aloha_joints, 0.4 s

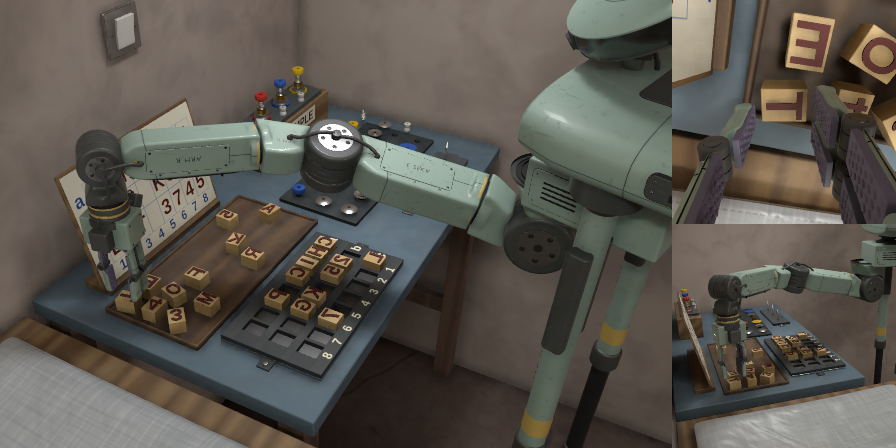R joints -24 105 -104 38 -70 94 122, 738 468 64, -1 0 -100, -88 -47 0, 40. Torso joints 574. Base. Camera -145 913 852, 54 -61 -58, -74 -68 2
[-0.416, 1.828, -1.809, 0.657, -1.223, 1.634, 2.131, 0.34, 0.574, 0.000, 0.000, 0.000]

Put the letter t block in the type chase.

[-0.399, 1.816, -1.811, 0.693, -1.228, 1.610, 2.144, 0.34, 0.574, 0.000, 0.000, 0.000]
